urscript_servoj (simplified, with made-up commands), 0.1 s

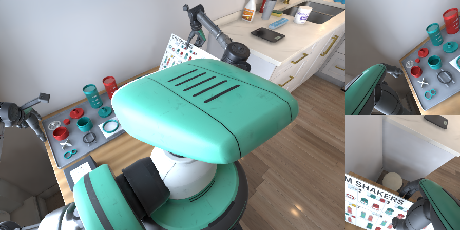R joints 110 52 -89 45 72 -90 90, 619 -539 260, 25 33 -91, -4 -94 -35, 46, tips 15 16 124, 24 78 125, 6 78 125, -10 40 65, -22 39 59. L joints 54 63 -19 116 62 -95 32, 500 311 270, 0 1 -100, -100 0 0, 96, tips 15 12 123, 23 -106 124, 6 -106 125, -10 -40 66, -22 -39 60. Torso joints 236. Base. Camera -117 146 786, 53 -39 -75, -60 -80 -2
right: servoj([1.9238, 0.9124, -1.5553, 0.7924, 1.2494, -1.5772, 1.5725])
right: rq_move(132)
right: set_thumb([0.015, 0.016, 0.124])
right: set_index([0.024, 0.078, 0.125])
right: set_middle([0.006, 0.078, 0.125])
right: set_ring([-0.010, 0.040, 0.065])
right: set_little([-0.022, 0.039, 0.059])
left: servoj([0.9489, 1.0953, -0.3278, 2.0314, 1.0864, -1.6640, 0.5530])
left: rq_move(0)
left: set_thumb([0.015, 0.012, 0.123])
left: set_index([0.023, -0.106, 0.124])
left: set_middle([0.006, -0.106, 0.125])
left: set_ring([-0.010, -0.040, 0.066])
left: set_little([-0.022, -0.039, 0.060])
set_torso([0.236])
set_base([0.000, 0.000, 0.0000])

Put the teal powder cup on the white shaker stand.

right: servoj([1.9586, 0.8804, -1.5443, 0.7465, 1.2355, -1.6122, 1.5457])
right: set_thumb([0.015, 0.015, 0.124])
right: set_index([0.024, 0.077, 0.125])
right: set_ring([-0.010, 0.040, 0.066])
right: set_little([-0.021, 0.039, 0.059])
left: set_little([-0.021, -0.039, 0.060])
